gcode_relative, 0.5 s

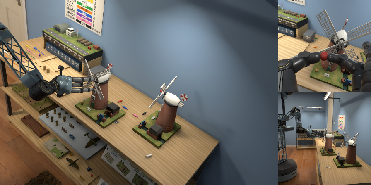R 973 -201 253, 73 63 -28, 68 -72 16, 13, tips 0 -22 158, 30 101 174, 0 15 160, -30 100 173. Base. Camera 727 -1402 1106, 39 71 -58, 92 -36 18

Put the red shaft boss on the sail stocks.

G91 G1 X54.6 Y-12.9 Z-1.9 A3.6 B-3.8 C-4.7 S0.0
